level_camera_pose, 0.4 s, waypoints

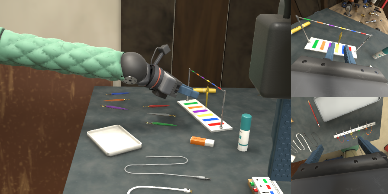R 101 138 174, 0 100 0, -7 0 -100, 110. L 146 369 1027, 86 42 30, 33 0 -94, 29. Camera 457, 1 35 94, 100 -2 0
R525534293500600500493500400110 L536592507586542530533500406029

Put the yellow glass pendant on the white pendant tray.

R525535293500600500493500400110 L545592510586542530533500406026
